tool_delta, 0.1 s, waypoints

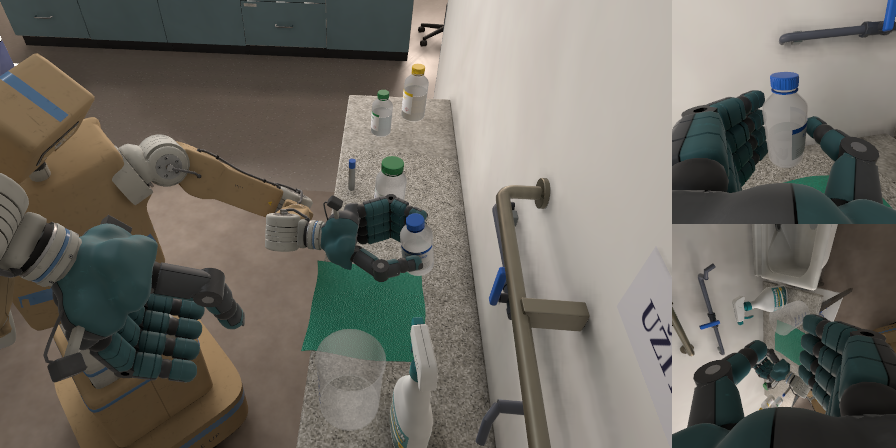R -164 514 349, 61 78 10, -79 62 0, 50, tips 0 -39 180, 43 36 183, 14 36 183, -14 36 183, -43 36 183. L 147 712 673, 98 -7 -20, -19 10 -98, 55, tips 0 44 180, 43 -37 183, 14 -37 183, -14 -37 183, -43 -37 183. Camera 1735, 0 70 72, 100 0 0

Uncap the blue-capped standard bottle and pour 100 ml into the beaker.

R500499500500500500501t500499500i500500500m500500500r500500500l500500500 L528539479491506504486t500473493i500513497m500513497r500513497l500513497
